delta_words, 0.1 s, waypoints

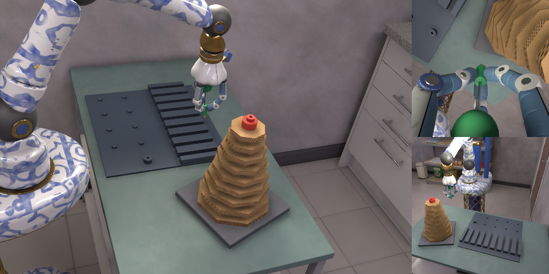R 84 772 1073, 0 100 0, 46 0 -89, 9, tips 0 -13 146, 12 6 146, -10 6 146. Base. Camera 1091, 7 63 77, 99 -11 0

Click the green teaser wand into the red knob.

R right 18 up 19 near 12 ccw 5 open 1t500520489i475485482m525486482 B500500500
